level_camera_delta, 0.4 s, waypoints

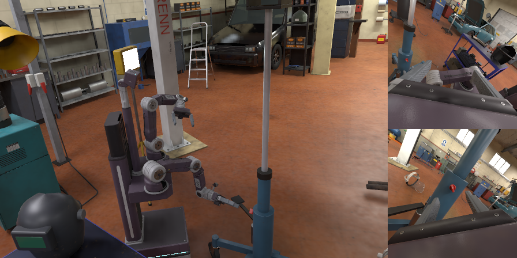R 171 1204 1500, 79 0 -61, -42 -72 -55, 70. L -119 725 1749, 15 33 -93, -93 -29 -25, 110. Camera 1703, -3 40 92, 100 8 0

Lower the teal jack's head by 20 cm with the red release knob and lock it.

done
